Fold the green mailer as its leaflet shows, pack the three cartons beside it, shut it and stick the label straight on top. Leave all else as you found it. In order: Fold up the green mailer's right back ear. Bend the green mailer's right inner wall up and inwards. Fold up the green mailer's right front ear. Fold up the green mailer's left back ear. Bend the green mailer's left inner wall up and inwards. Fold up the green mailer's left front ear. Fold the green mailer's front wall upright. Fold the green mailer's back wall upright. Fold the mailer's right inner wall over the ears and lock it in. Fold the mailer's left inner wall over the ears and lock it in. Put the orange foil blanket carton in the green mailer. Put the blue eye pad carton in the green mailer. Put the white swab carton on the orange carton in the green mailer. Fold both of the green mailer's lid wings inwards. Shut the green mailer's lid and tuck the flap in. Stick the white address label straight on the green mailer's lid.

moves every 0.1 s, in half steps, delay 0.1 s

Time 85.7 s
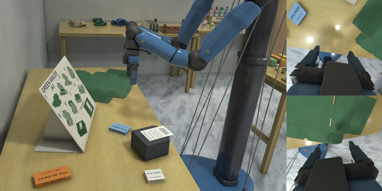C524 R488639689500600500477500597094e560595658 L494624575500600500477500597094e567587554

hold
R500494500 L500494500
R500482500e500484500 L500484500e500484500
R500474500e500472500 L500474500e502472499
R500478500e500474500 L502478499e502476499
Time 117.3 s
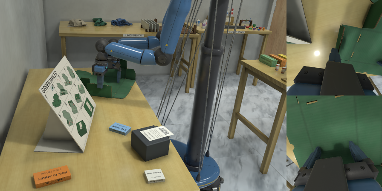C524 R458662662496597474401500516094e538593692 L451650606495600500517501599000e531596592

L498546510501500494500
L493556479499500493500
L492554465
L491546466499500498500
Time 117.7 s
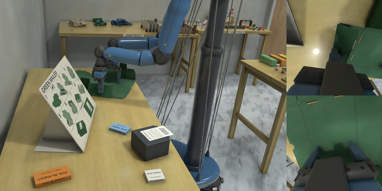C524 R458662662496596474401500516094e538593692 L451659606500600500517500599000e529595593

L496530485
L499514508500500500500
L500504518
L501502520
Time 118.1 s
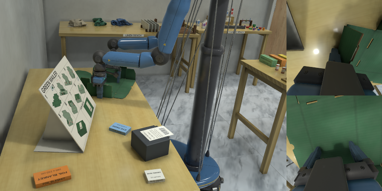C524 R458662662496597474401500516094e538593692 L450664604500600500517500599000e528595592

L500496518
L500490516
L500486516
L500484516
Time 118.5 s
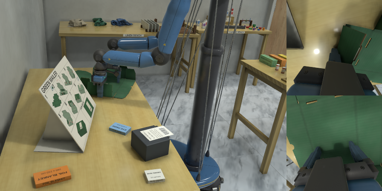C524 R458663662496597475401500516094e538593692 L451662605500600498516502599000e528595593

L500480518
R497502503 L496508501500500500500
hold
hold
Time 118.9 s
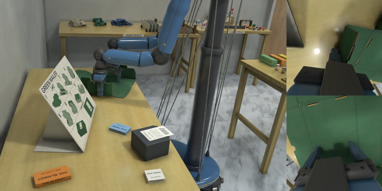C524 R458662663496597475401500516094e538594692 L451662605500600498517502599000e529595593

R500502500500500500500
hold
R502506499 L502502499
R502512499 L500508500
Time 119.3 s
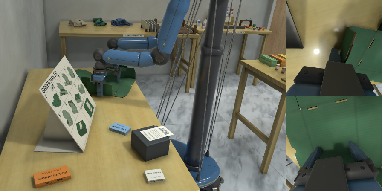C524 R458662663496597475401500516094e538593692 L450662605500600498516502599000e528595593

R502520499 L500510503
R500526497 L499510506
R500530497 L498510507503500500500
L498506510
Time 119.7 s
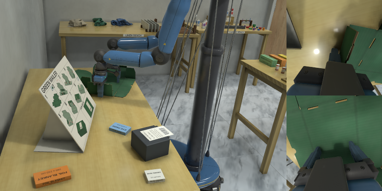C524 R458663663496597475401500516094e537593692 L451664606500600499516501599000e528595593

L498504510502500499500
L496504511
L498500510
L495492507
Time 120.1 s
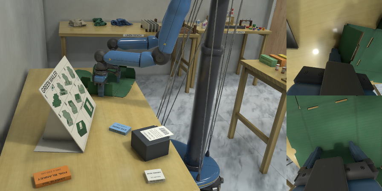C524 R458663663496597476401500516094e537593692 L451664608500600500516500599000e528595593

L497488505
L497486505
L495484507
L496480508
